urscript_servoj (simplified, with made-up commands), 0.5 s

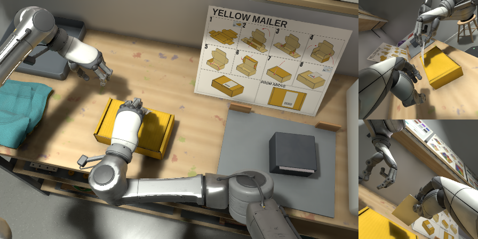R joints 52 -3 -89 86 -33 -105 98, 549 195 173, 73 -4 -68, 68 -4 73, 0, tips 18 45 133, 25 57 135, 7 56 135, -11 46 61. L joints 41 57 -29 82 105 -83 -68, 638 353 143, 0 -9 -100, -1 100 -9, 39, tips 14 -23 134, 25 -78 136, 6 -78 135, -11 -43 71. Torso joints 799. Base. Camera 166 0 969, 43 8 -90, 22 -98 2
right: servoj([0.9145, -0.0574, -1.5555, 1.5059, -0.5721, -1.8347, 1.7152])
right: rq_move(255)
right: set_thumb([0.018, 0.045, 0.133])
right: set_index([0.025, 0.057, 0.135])
right: set_middle([0.007, 0.056, 0.135])
right: set_ring([-0.011, 0.046, 0.061])
left: servoj([0.7223, 0.9869, -0.5112, 1.4313, 1.8363, -1.4483, -1.1843])
left: rq_move(159)
left: set_thumb([0.014, -0.023, 0.134])
left: set_index([0.025, -0.078, 0.136])
left: set_middle([0.006, -0.078, 0.135])
left: set_ring([-0.011, -0.043, 0.071])
set_torso([0.799])
set_base([0.000, 0.000, 0.0000])

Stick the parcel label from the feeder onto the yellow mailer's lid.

right: servoj([0.9509, -0.0523, -1.5912, 1.4826, -0.5112, -1.8505, 1.7519])
right: set_thumb([0.012, 0.053, 0.130])
right: set_index([0.024, 0.053, 0.133])
right: set_middle([0.006, 0.052, 0.132])
left: servoj([0.7232, 0.9872, -0.5105, 1.4292, 1.8375, -1.4498, -1.1854])
left: set_thumb([0.014, -0.024, 0.134])
set_base([0.000, 0.000, 0.0002])
